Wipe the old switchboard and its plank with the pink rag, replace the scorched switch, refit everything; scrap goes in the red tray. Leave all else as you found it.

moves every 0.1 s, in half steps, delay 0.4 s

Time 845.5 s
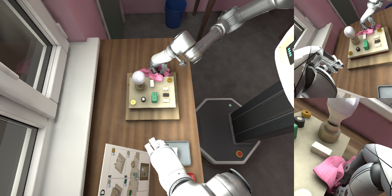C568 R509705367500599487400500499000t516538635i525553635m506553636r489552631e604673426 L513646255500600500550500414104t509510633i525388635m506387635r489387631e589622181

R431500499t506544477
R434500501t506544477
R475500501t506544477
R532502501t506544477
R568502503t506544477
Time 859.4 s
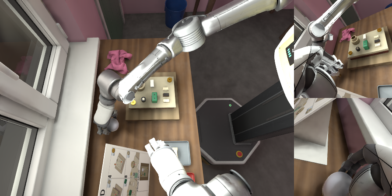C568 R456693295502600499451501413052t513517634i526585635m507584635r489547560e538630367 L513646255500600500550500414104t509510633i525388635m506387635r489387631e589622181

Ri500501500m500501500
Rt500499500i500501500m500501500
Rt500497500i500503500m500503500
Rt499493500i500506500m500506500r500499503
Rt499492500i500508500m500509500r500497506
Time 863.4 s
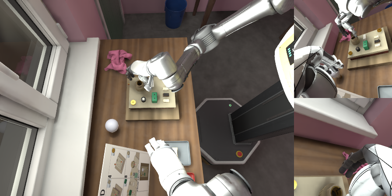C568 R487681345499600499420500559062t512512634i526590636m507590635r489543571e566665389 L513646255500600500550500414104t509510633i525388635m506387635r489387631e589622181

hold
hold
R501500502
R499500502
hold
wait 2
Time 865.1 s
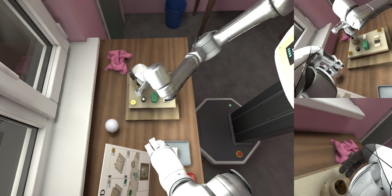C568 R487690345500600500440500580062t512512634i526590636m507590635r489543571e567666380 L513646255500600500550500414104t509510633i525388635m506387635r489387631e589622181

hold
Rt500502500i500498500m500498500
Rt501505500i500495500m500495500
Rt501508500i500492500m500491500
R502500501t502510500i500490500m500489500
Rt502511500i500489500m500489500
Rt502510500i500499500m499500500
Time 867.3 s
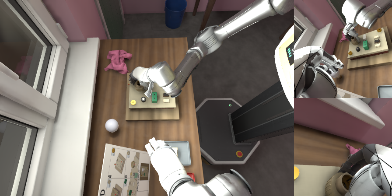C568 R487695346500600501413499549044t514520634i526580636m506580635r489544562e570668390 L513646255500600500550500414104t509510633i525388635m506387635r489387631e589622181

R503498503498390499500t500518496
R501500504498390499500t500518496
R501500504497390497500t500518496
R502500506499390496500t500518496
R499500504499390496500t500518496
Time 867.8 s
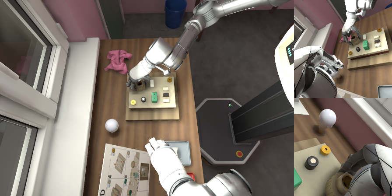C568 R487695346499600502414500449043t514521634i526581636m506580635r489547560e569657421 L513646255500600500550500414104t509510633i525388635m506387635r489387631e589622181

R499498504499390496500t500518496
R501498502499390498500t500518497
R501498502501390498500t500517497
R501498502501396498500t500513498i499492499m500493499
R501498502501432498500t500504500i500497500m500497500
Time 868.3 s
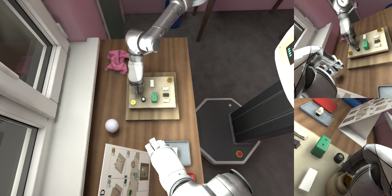C568 R487695346499600501499501400043t514521634i526581635m507580635r489547560e552632428 L513646255500600500550500414104t509510633i525388635m506387635r489387631e589622181

R501498504502474499500t500499500i500501500m500501500
R501496504502492499500
R503494503502504499500i500501500
R502496501502542499500t500499500m500500499
R503496503502580501500t500497500i500502500m500502500
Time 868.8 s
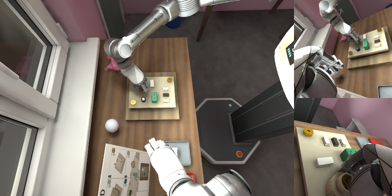C568 R487695345500600499572500430045t514520634i526582636m507581636r489547560e538625406 L513646255500600500550500414104t509510633i525388635m506387635r489387631e589622181

R504496505501598502500t499493500i500506500m500507500r500499503
R504498505498604501500t499493500i499507500m500507500r500499506
R503500503496604501500t499496500m500505500
R504500501497602503500i499501500m500501500r500499506
R506498498497602503500r500498505
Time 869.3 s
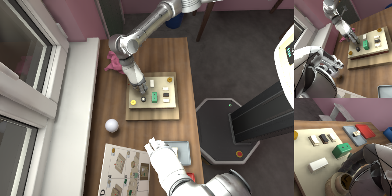C568 R487695346500600502541502409050t513518634i526585636m506584635r489547560e541627414 L513646255500600500550500414104t509510633i525388635m506387635r489387631e589622181

R505496496497602503500r500498504
R505498496497604505500i500499500r500499503
R503500497499604504500
R501500498501604504500
R501500498501604502500t500502500i500499500m500498500
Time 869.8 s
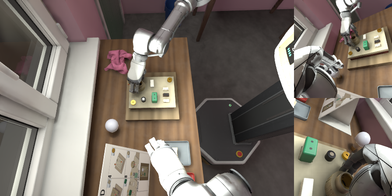C568 R487695346501600501449502414061t512513634i525590636m507590635r489544569e556635432 L513646255500600500550500414104t509510633i525388635m506387635r489387631e589622181

R502502499501604502500t501505500i500496500m500495500
R504502499503596503500t501508500i500492500m500492500
R504500499503560503500t502510500i500490500m500490500
R502498499502522501500t502511500i500489500m500489500
Rt500499500i500499500m500499500
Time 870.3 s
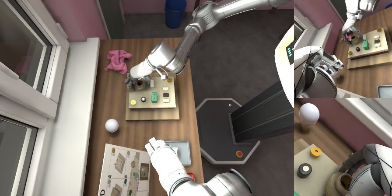C568 R487695346501600499400501493059t512513634i525589636m507589635r489544571e568658418 L513646255500600500550500414104t509510633i525388635m506387635r489387631e589622181

Rt500506499i500497499m500498499r500500499
R504500501502494499500t501514497i499494498m500495497r500500497
R502500501502458499500t501520496i499491498m500492497e495482547
R501498502500420500500t501518496r500500497
R501498504498402501500t501519496i499489498m500490498r500500497
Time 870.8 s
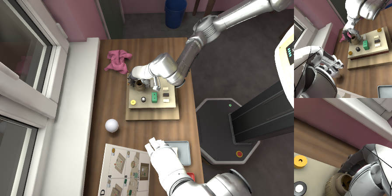C568 R487695346500600500404500529046t513519634i526581636m507581636r489544571e569665404 L513646255500600500550500414104t509510633i525388635m506387635r489387631e589622181

R501498504498398499500t501519496r500500497
R501498502498398499500t501518496r500500497e465416581
R502498501498398499500t501518497r500501497
R502498501498398499500t501519497m500491498r500501497
R501498504498398499500t501519497r500501497e437404512
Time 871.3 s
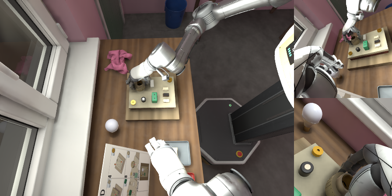C568 R487695346500600501404500471044t514521634i526581635m507581635r489544567e568658418 L513646255500600500550500414104t509510633i525388635m506387635r489387631e589622181

R501498504499400498500t501520496r500501497
R501498504499400498500t501519496
R501498502499398496500t501519496r500501499
R501498502499398496500t501519496r500501499
R502498499499398498500t501518496
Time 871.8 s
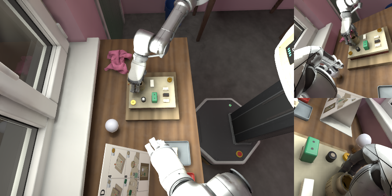C568 R487695346499600502477501403043t514521634i526581635m507580635r489545562e552630431 L513646255500600500550500414104t509510633i525388635m506387635r489387631e589622181

R502498499501404498500t501514497i499492499m500493498
R502498501501438498500t500505500i500497500m500498500
R502496501502474499500t500499500i500501500m500501500r500499501
hold
R503494503502504499500i500501500m500501500
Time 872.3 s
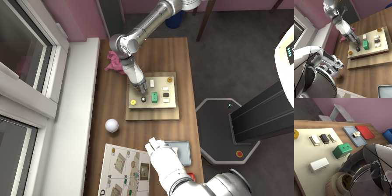C568 R487695346499600499558500418043t514521634i526581635m507581635r489546560e541624415 L513646255500600500550500414104t509510633i525388635m506387635r489387631e589622181

R503494503500540500500t500499500i500501500m500501500
R503496503500580500500t500498500i500503500m500503500
R504498505500598500500t499493500i500506500m500506500r500499503e546516595
R504498505499602502500i500506500m500506500r500499506
R505500503497604503500t499496500i500504500m500504500r500499506
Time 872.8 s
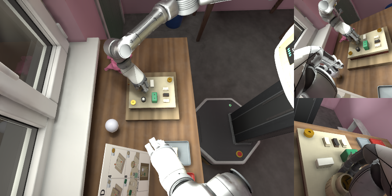C568 R487694345500600500569500427048t513519634i526583635m507583636r489545561e537623406 L513646255500600500550500414104t509510633i525388635m506387635r489387631e589622181

R504500501497604503500i500501500r500499506
R506498498497602503500r500499505
R507498496497602503500e561582509
R505498496497602503500e561602480
R503500497497604505500
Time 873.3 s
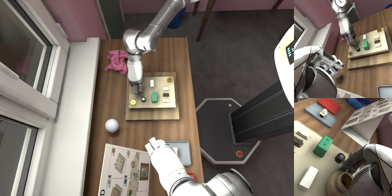C568 R487695346500600502484502401060t512513634i526589635m507589636r489544567e549626428 L513646255500600500550500414104t509510633i525388635m506387635r489387631e589622180

R502500499499604504500
R502500499501604504500t500502500i500498500m500498500
R502502499502604501500t501505500i500495500m500494500e508562400
R503502497502596501500t501508500i500491500m500491500
R504500499502560501500t502510500i500490500m500489500
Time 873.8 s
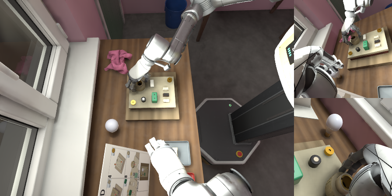C568 R488695346501600500410501456060t512513634i526589635m507589636r489543571e563647429 L513646255500600500550500414104t509510633i525388635m506387635r489387631e589622181

R504500501502522501500t502511500i500489500m500489500
Rt500499500i499499500m500499499
Rt500506499i499497499m500496498r500500499
R505500503502494499500t501514497i498493498m500493497r500500497
R502498501502458499500t501519496i498490498m500490497
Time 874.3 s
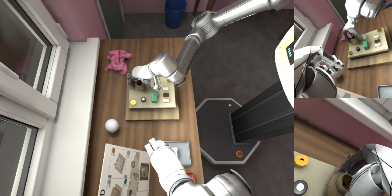C568 R487695345500600499404500529046t514520634i526582636m507582636r489543571e567662407 L513646255500600500550500414104t509510633i525388635m506387635r489387631e589622181

R501498502500420500500t501517496r500500497e493460585
R503498503500402500500t501518496i499488498m500489497r500500497
R503498503498398501500t501518496r500500497
R501498504498398499500t501518496r500500497
R502498501498398499500t501518496i499489498r500501497
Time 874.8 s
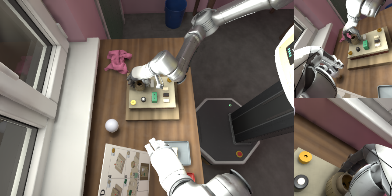C568 R487695345500600501400500508044t514521634i525581635m507581635r489543568e567661410 L513646255500600500550500414104t509510633i525388635m506387635r489387631e589622181

R502498501498398499500t501519496r500501497
R501498504499398498500t501519497r500501497
R501498504499400498500t501519497r500501498
R501498504499404496500t501519497r500501498
R501498504499402496500t501519496r500502499
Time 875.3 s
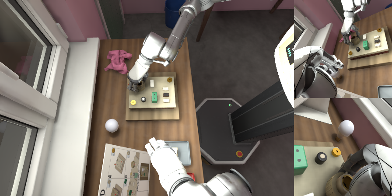C568 R487695345499600501435501424044t514521634i526580635m507581635r489544564e561641431 L513646255500600500550500414104t509510633i525388635m506387635r489387631e589622181

R501498502499398498500t501519496
R502498501499398498500t501518496
R502496501501402498500t500515497i499492499m500492498
R502496501501434498500t500506499i500497499m500497499
R502498501502472499500t500500501i500501500m500501500
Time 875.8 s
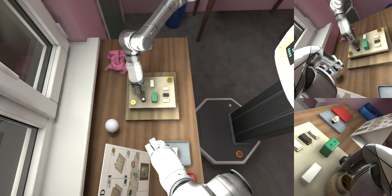C568 R487695346499600501522501402043t514521634i526581635m507581635r489546561e545623425 L513646255500600500550500414104t509510633i525388635m506387635r489387631e589622181

R502496501502492499500t500499500
R503492503502502499500i500501500m500501500
R503494503500536500500t500500499i500501500m500501500
R502498501500576500500t500498500i500503500m500502500
R503500503500598500500t499494500i500506500m500506500r500499503e544510595
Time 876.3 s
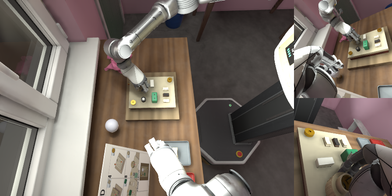C568 R487695346499600500572500431046t513519634i526582635m507582635r489546561e537621406 L513646255500600500550500414104t509510633i525388635m506387635r489387631e589622181

R504498505499604502500t499492500i499506500m500506500r500498506
R506498505497602503500t499495500i499503500m500504500r500497507
R506498500496598501500t500499500r500498507e555536561
R506498498496596501500e563568538
R506498498497598503500r500500503
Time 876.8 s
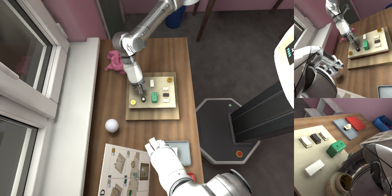C568 R487694346500600502524502403055t513515634i526587635m507586635r489546562e542622419 L513646255500600500550500414104t509510633i525388635m506387635r489387631e589622181

R506498498497600505500
R503500497499602504500
R503502497501602504500
R503502497501602504500t500501500i500499500m500499500
R502502499501604504500t501504500i500496500m500496500
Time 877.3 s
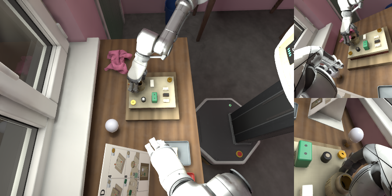C568 R487694346501600501437502422060t512513634i525589635m507589635r489543571e556633434 L513646255500600500550500414104t509510633i525388635m506387635r489387631e589622181

R502502499501602502500t501507500i500492500m500492500
R504500499502574501500t502510500i500490500m500490500
Rt502511500i500489500m500489500
Rt501506500i500501500m500501500
Rt500504499i499498499m500497498
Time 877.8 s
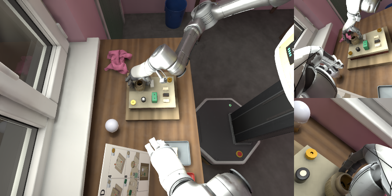C568 R487695346500600499400500506055t513515634i525586635m507587635r489543571e566657417 L513646255500600500550500414104t509510633i525388635m506387635r489387631e589622181

Rt501512498i499494499m500494498r500500497
R502500501500472500500t501517496i499489498m500489497e495484533
R501500502500430500500t501516496r500500497
R502500501500404500500t501518496i499488498m500489497r500500497
R502498501500398500500t501518497i499489499r500500497
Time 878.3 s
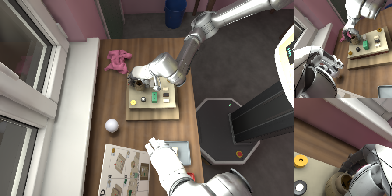C568 R488695346500600500404500529046t514521634i526583635m507582635r489543571e567662407 L513646255500600500550500414104t509510633i525388635m506387635r489387631e589622181

R502498501498398499500t501518497r500500497e473420581
R504498501497398497500t501518497r500501497
R504500501498400499500t501519496i499490498r500501497
R503500503498402499500t501519496r500501497
R503500503499404496500t501519496e438412487
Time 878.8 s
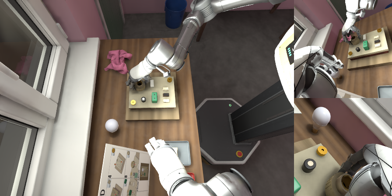C568 R487695346499600502409500458044t514521634i526581635m507581635r489543566e565652424 L513646255500600500550500414104t509510633i525388635m506387635r489387631e589622181

R501500504499404498500t501519496r500501498
R502498501499402498500t501518497
R502498501499400498500t501518497r500502499
R502498501501398496500t501518497
R502498501501398498500t501518496
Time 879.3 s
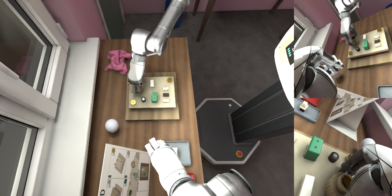C568 R487695346499600501478501402043t514521634i526581635m507581635r489545562e552626433 L513646255500600500550500414104t509510633i525388635m506387635r489387631e589622181

R504498501501420498500t500509498i499495499m500495499
R504498501501458498500t500499500i500499500m500499500r500499500
R502496501502486499500i500501500m500501500
R503494503502496499500i500501500m500501500
R503494503502520499500t500501500i500501500m500501500
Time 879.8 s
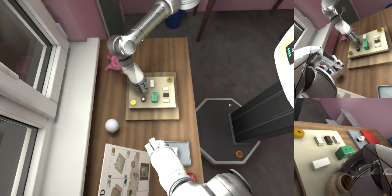C568 R487695346499600499564500423044t514521634i526581635m507581635r489547560e539621412 L513646255500600500550500414104t509510633i525388635m506387635r489387631e589622181

R502496501500562500500t500499500i500501500m500501500e522504562
R503498503501592502500t499496500i500505500m500505500r500500501
R504498505499602502500t499493500i500507500m500507500r500498505
R504498505499604502500t499495500r500499506
R505500503496600501500i500502500r500499506e549518569
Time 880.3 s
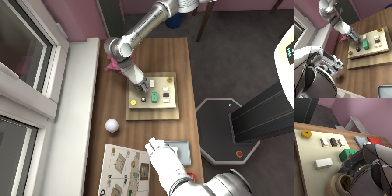C568 R487694345500600501564501423048t513518634i526582635m507583635r489546560e537621407 L513646255500600500550500414104t509510633i525388635m506387635r489387631e589622181

R506498498496598501500r500499506e558554548
R507498496497596503500m500499500r500499505
R505498496497598505500e563596501
R505498496497600505500
R504500499499602504500
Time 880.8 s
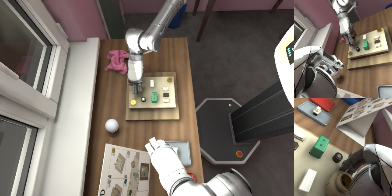C568 R487694346501600502476502403060t512513634i526589635m507589635r489544567e548623431 L513646255500600500550500414104t509510633i525388635m506387635r489387631e590622181

R501500498501604504500
R501502498501604504500t500503500i499497500m500497500
R501502498501604504500t501506500i499494500m500494500e506562398
R504500499502588501500t502509500i500491500m500491500
R504498499502548501500t502511500i500489500m500489500
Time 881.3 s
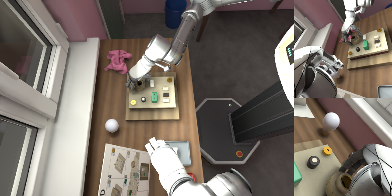C568 R488694346501600500408501461060t512512634i526589635m507589635r489543571e563646429 L513646255500600500550500414104t509510633i525388635m506387635r489387631e589622181

Rt502510500i500496500m500496500
Rt500501500i499499500m500498499
Rt500508498i499496499m500496498r500500498
R502500501500486500500t501515497i499492498m500491497r500500497
R502498501500446500500t501517496i499490498m499490497r500500497
